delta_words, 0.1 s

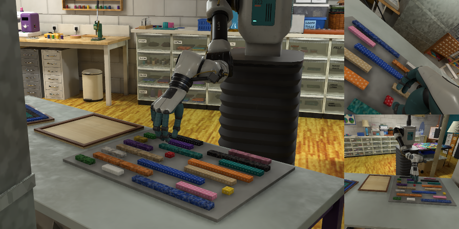R -6 401 1199, -2 100 -1, -64 -2 -77, 26, tips 15 26 124, 24 66 125, 6 67 125, -10 40 66, -21 39 60. Base. Camera 1316, 0 27 96, 100 0 0

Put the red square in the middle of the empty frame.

R down 5 close 1t500500500i500501501m500500500r500500500l500500499 B500500500
